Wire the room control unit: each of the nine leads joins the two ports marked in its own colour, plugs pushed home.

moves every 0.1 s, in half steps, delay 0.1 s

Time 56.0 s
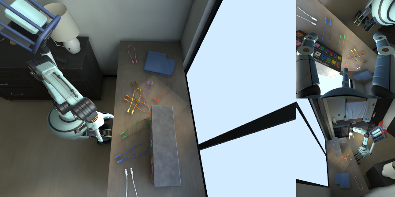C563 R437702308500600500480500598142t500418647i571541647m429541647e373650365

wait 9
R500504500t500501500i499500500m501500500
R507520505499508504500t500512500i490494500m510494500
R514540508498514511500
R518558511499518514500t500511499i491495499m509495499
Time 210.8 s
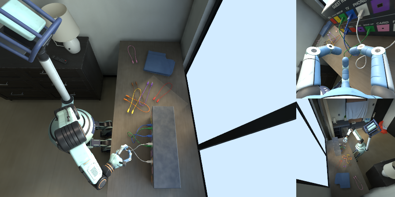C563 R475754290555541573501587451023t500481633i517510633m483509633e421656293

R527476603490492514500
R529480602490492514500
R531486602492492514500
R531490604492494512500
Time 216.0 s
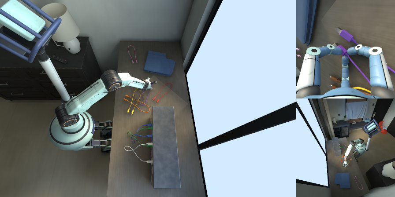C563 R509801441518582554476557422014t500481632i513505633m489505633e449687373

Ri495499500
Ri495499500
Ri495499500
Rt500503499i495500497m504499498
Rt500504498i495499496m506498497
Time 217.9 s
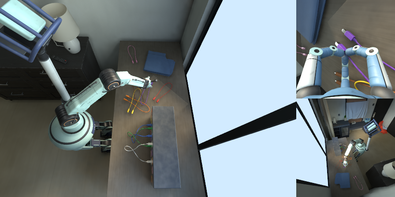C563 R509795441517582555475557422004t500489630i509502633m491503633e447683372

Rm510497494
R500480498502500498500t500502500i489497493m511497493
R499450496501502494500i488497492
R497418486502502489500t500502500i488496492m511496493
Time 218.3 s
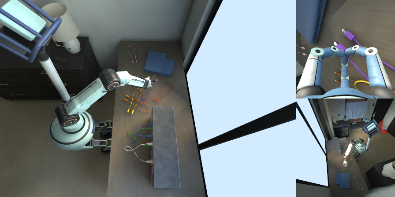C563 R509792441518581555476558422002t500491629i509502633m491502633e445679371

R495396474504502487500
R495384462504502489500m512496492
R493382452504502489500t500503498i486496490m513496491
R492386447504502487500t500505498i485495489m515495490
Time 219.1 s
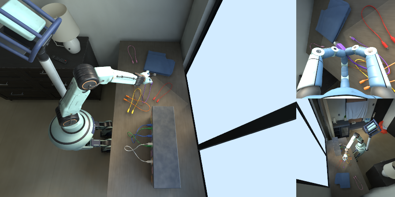C563 R507745422535573559485566427002t500491630i509501634m491501633e421648350

R492390445506504487500
R492388449507502484500t500506497i483494487
R494382454507502482500
R495380464509504482500
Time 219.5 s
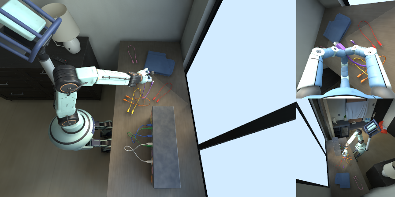C563 R505720411545565562491572431001t500492630i509501634m491501634e404639341

R498378476511504482500m517494488
R499376486511502482500
R499374494511502482500t500506496
R500376500511502482500m517494487
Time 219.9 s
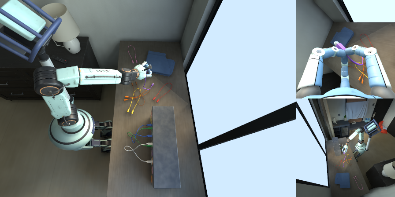C563 R505696406553555564499577436001t500492630i509501634m491501634e394636336

R500374500512502479500
R500374500512502479500i482494486
R500374500512502479500
R498372500512502479500
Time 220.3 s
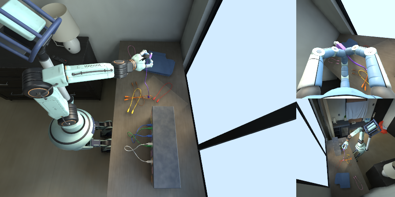C563 R505669406561541568509581442001t500492630i509501634m492501634e386635333

R498376500512502479500
R500408500511502484500
R500456500
hold
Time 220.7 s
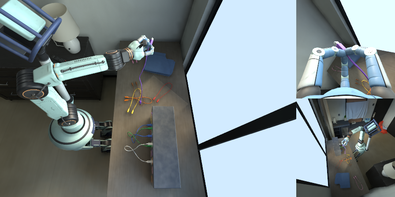C563 R504642406567526570520584449001t500492630i509501634m492501634e382635331

hold
hold
hold
hold
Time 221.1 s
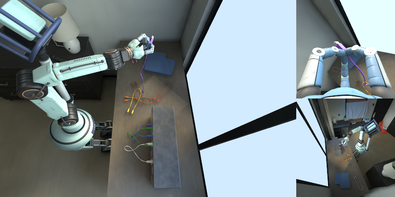C563 R504642406567525570521584450001t500492630i509501634m492501634e382635331

hold
hold
hold
hold
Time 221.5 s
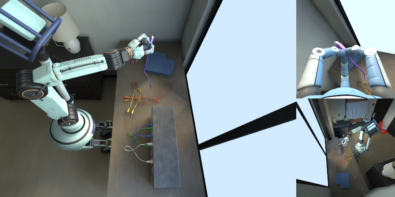C563 R504642406567525570521584450001t500492630i509501634m492501634e382635331

hold
hold
hold
hold
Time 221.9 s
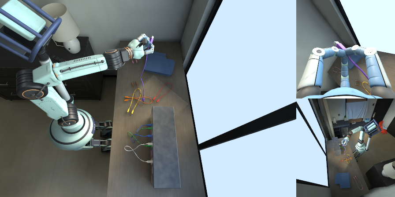C563 R504642406567525570521584450001t500492630i509501634m492501634e382635331

hold
hold
R507450474501506492500
R517400448503512485500
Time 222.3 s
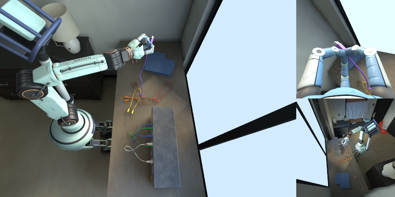C563 R504642406567525570521584450001t500492630i509501634m492501634e382635331

R517378436505516483500
R517382438503518483500
R519380438505518481500
R521394437505518483500
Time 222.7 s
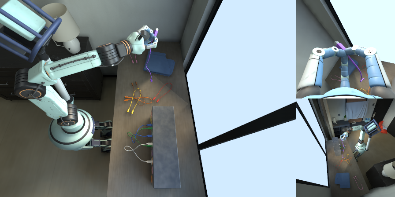C563 R508618393577516562525582449001t500492630i509501634m492501634e380635332

R524430422502522487500
R529474405499526492500
R534496390499530494500
R537502383497530496500
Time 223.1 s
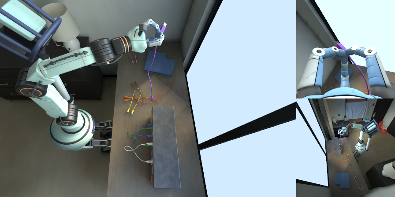C563 R514603373588507548523580445001t500492630i509501634m492501634e381635334

R539504379497530496500
R540504377497532496500
R539506373497532496500
R540504375495530495500
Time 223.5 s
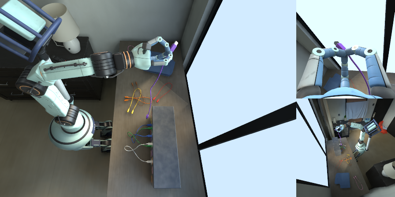C563 R523603347596505527513579440001t500492630i509501634m492501634e385635336

R539504373495530495500
R540504375497530494500
R540504375497530494500
R538504375497528492500
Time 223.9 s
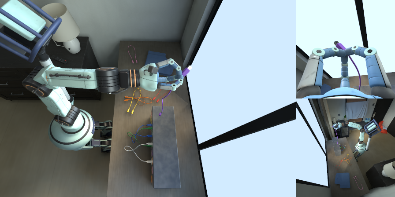C563 R530603323600503509504577436001t500492630i509501634m492501634e391636336

R538504375495528493500
R538502375495528493500
R536502377496526491500
R535504382496526489500
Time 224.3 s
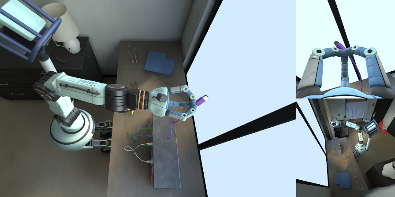C563 R539603292599497487494575434001t500492630i509501634m492501634e405639329

R529502403496524489500
R523500427496522489500
R517500438495520487500
R518502442495520487500
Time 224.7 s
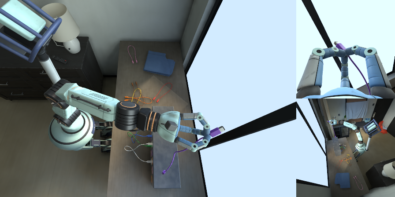C563 R545602272595488472489574433001t500492630i509501634m492501634e413643323

R517502440495520487500t500504498i486496490m513496491
R518500444494518487500i485495490m514495490
R510500466497512492500
hold
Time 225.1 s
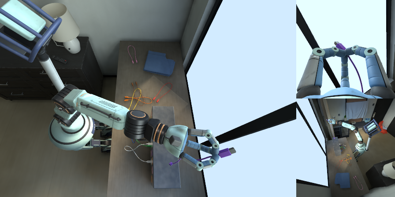C563 R548602260590480461487572432001t500492631i509501635m492502634e419646320

hold
hold
R502502500500500500500
hold
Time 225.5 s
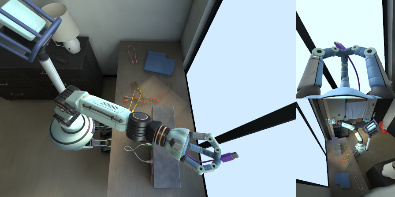C563 R548602259589478459487572432001t500492631i509501635m491501634e419646319

R500500500
hold
hold
hold
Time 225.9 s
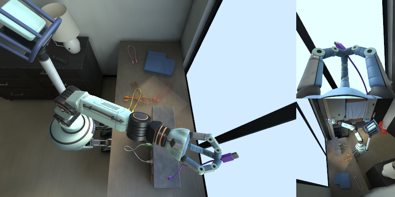C563 R548602259589478459487572432001t500492631i509501635m491501634e420646319

R501528494502512498500
R500558490501522494500
R489578506501530492500i484495488m515495489
R471586528501532492500t500506496i483494487m516494488
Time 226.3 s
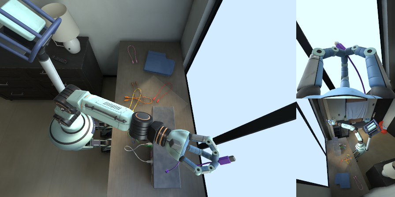C563 R548608257585477452483573434001t500492631i509501635m491501634e419646321

R451588544501534494500i482494486m517494487
R442584551501532494500
R443582553501530492500t500507496
R443582555501530492500
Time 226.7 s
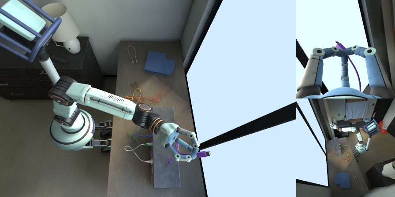C563 R539626265570472434473575439001t500492631i509501635m491501634e412642329

R443580555499530492500
R443582555499530492500t500507495i482493486
R445582553497526494500m518493486
R448586550496524499500
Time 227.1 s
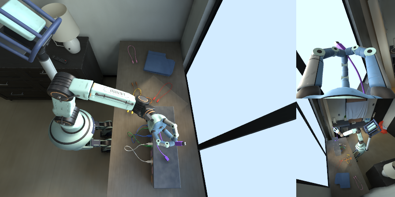C563 R525646278551467420465576446001t500492631i509501635m491502635e411642334

R455590545495516507500
R461598542493510518500
R464600535490506524500
R467604532491502528500
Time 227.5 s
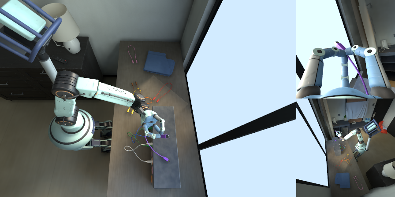C563 R517663286545466418456572446001t500492631i509501635m492502635e413642336

R469604530491500530500
R469602530491500530500
R467600531491500530500
R467602532491500530500
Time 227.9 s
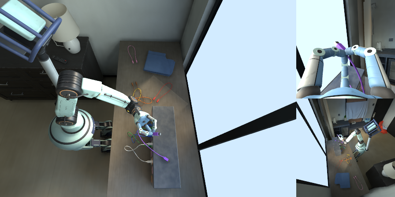C563 R510685293552470420442556441001t500492631i509501635m492502635e416644338

R467602531491500530500
R467600531491498528500
R467600531491498528500
R467600531491498530500
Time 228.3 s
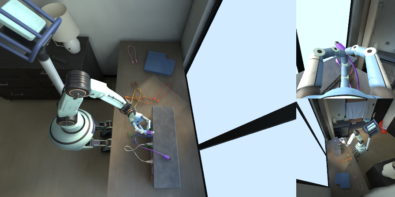C563 R503708300559477422432538437001t500492631i509501635m492502635e423648341

R469600530491498530500
R475602529491496530500
R483604530491496528500
R491604530491498526500
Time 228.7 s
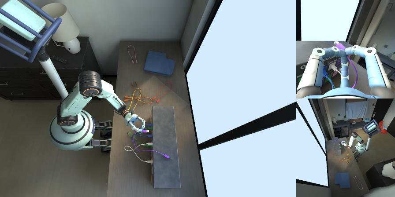C563 R496730307565485425427517433001t500492631i509501635m492502635e434656347

R503606526492498522500
R512606518495498517500
R510612510498498511500
R507610503
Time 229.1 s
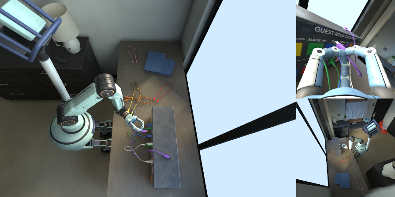C563 R497756313568492427427500432001t500492631i509501635m492502635e451678356

R505604495500498502500
R504596487
R505578481t500505496i483494487m516494488
R506562477502500502500t500504497i485495489m514495490
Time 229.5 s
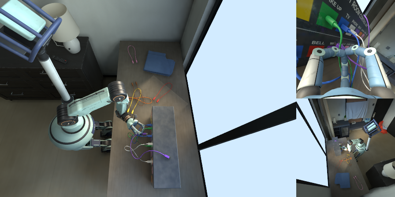C563 R498778311569492428428499431001t500492631i509501635m492502635e461699357

R506542477
R504526479
R502512487
hold
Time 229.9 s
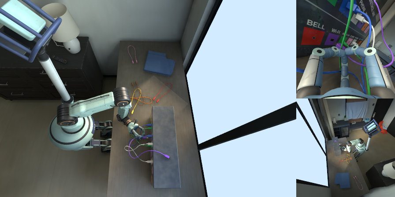C563 R499786307569493428427500431001t500492631i509501635m492501635e464705354

hold
hold
hold
hold
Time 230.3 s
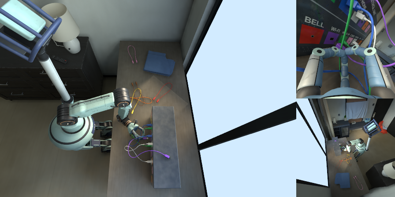C563 R499786307569493428428500431001t500492631i509501635m492501635e464705354

hold
hold
hold
hold
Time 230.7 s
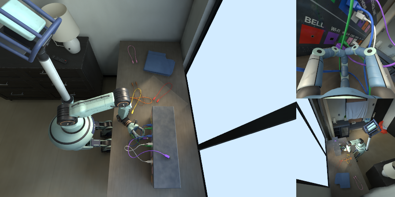C563 R499786307569493428428500431001t500492631i509501635m492501635e464705354

R510502498506500499500
R516504497512500498500
R518504497514500497500
R518502497512498498500
